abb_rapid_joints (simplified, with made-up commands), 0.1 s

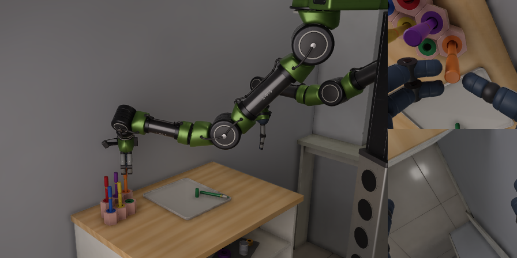R joints -30 48 44 15 -110 23, 640 131 150, 28 15 -95, 95 10 30, 126, tips 0 -75 146, 12 73 147, -12 73 147. L joints 62 35 65 38 -86 110, 427 732 140, 0 1 -100, 98 -17 0, 18, tips 0 18 130, 12 -18 131, -12 -15 130. Torso joints 711. Base. Camera -1053 940 781, 91 -28 -31, -30 -96 1
T_ROB_R: MoveAbsJ [-29.9,48.1,43.8,14.8,-110.3,23.3], v10, fine, tool0;
T_ROB_R: g_MoveTo 126.1;
T_ROB_R: Set_thumb [0.0,-74.9,145.6];
T_ROB_R: Set_index [11.5,73.4,147.1];
T_ROB_R: Set_middle [-11.5,73.4,147.1];
T_ROB_L: MoveAbsJ [62.2,34.6,65.1,37.8,-85.9,109.6], v10, fine, tool0;
T_ROB_L: g_MoveTo 17.9;
T_ROB_L: Set_thumb [0.0,18.5,129.7];
T_ROB_L: Set_index [11.5,-18.2,131.0];
T_ROB_L: Set_middle [-11.5,-14.8,130.4];
Set_torso [711.0];
Set_base [0.0,0.0,0.0];

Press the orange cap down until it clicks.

T_ROB_R: Set_thumb [0.0,-74.7,145.8];
T_ROB_R: Set_index [11.5,73.3,146.9];
T_ROB_R: Set_middle [-11.5,73.3,146.9];
T_ROB_L: g_MoveTo 18.6;
T_ROB_L: Set_thumb [0.0,19.2,129.6];
T_ROB_L: Set_index [11.5,-17.3,130.7];
T_ROB_L: Set_middle [-11.5,-17.8,130.4];
Set_base [0.0,0.1,0.0];
